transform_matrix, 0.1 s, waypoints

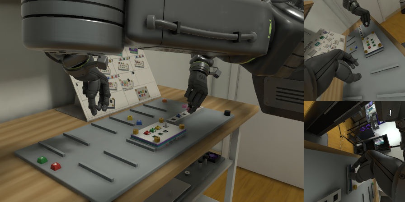R 363 -66 78, 28 29 -92, -71 70 0, 3, tips 13 27 104, 13 50 105, 6 37 57, -9 34 51, -18 34 46. L 446 241 139, 0 0 -100, -33 95 0, 21, tips 13 -23 104, 20 -56 106, 5 -57 105, -9 -34 55, -18 -33 50. Base. Camera -41 673 361, 58 -76 -30, -79 -61 3
right matrix: -0.644 -0.711 0.282 0.363 -0.652 0.703 0.286 -0.066 -0.402 0.000 -0.916 0.078; gripper: 0.003; thumb: 0.013 0.027 0.104; index: 0.013 0.050 0.105; middle: 0.006 0.037 0.057; ring: -0.009 0.034 0.051; little: -0.018 0.034 0.046
left matrix: -0.945 -0.326 -0.001 0.446 -0.326 0.945 -0.002 0.241 0.001 -0.002 -1.000 0.139; gripper: 0.021; thumb: 0.013 -0.023 0.104; index: 0.020 -0.056 0.106; middle: 0.005 -0.057 0.105; ring: -0.009 -0.034 0.055; little: -0.018 -0.033 0.050
base: 0.000 0.000 0.000

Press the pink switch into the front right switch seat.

right matrix: -0.520 -0.712 0.471 0.358 -0.526 0.702 0.480 -0.067 -0.673 0.002 -0.740 0.027; gripper: 0.000; thumb: 0.014 0.033 0.103; index: 0.014 0.045 0.104; middle: 0.006 0.037 0.056; ring: -0.009 0.035 0.051; little: -0.018 0.034 0.045
left matrix: -0.947 -0.320 0.002 0.446 -0.320 0.947 0.001 0.241 -0.003 0.000 -1.000 0.139; gripper: 0.022; thumb: 0.012 -0.022 0.104; little: -0.017 -0.033 0.049
